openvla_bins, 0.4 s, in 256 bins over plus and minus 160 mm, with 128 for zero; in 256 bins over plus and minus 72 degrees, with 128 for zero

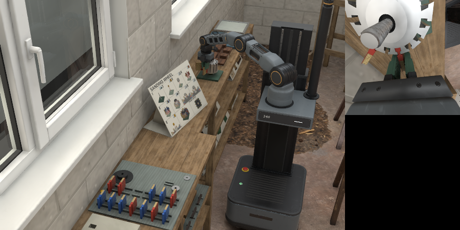R 216 -319 3040, -1 84 54, 84 30 -45, 14. Base. Camera 1437, 0 -85 -53

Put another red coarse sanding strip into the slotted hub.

128 128 129 128 128 128 38 128 128 128
